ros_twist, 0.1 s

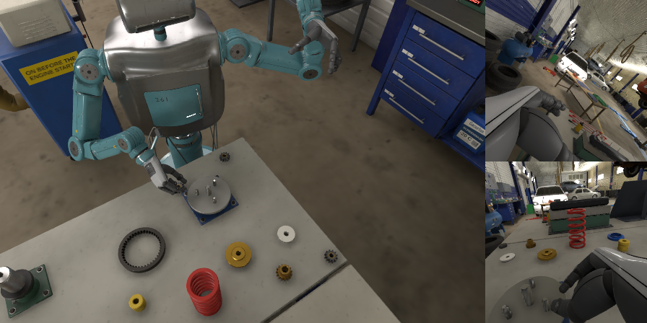R 463 -23 99, 11 71 -70, 99 -15 0, 5, tips 15 32 124, 16 61 125, 6 44 74. L 395 391 472, 68 -70 -20, -71 -70 7, 96, tips 15 12 123, 21 -106 124, 4 -106 125. Base. Camera 1084 30 1011, -58 14 -80, 24 97 0

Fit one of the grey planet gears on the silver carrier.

right_twist: {linear: {x: -0.133, y: -0.141, z: -0.079}, angular: {x: 0.38, y: -0.04, z: -0.41}}
right_gripper: {position: 0.028}
right_thumb: {thumb_x: 0.000, thumb_y: -0.030, thumb_z: 0.000}
right_index: {index_x: 0.001, index_y: 0.028, index_z: 0.001}
right_middle: {middle_x: 0.000, middle_y: 0.000, middle_z: 0.000}
left_twist: {linear: {x: 0.000, y: 0.000, z: 0.000}, angular: {x: 0.00, y: 0.00, z: 0.00}}
left_gripper: {position: 0.096}
left_thumb: {thumb_x: 0.000, thumb_y: 0.000, thumb_z: 0.000}
left_index: {index_x: 0.000, index_y: 0.000, index_z: 0.000}
left_middle: {middle_x: 0.000, middle_y: 0.000, middle_z: 0.000}
cmd_vel: {linear: {x: 0.000, y: 0.000}, angular: {z: 0.00}}
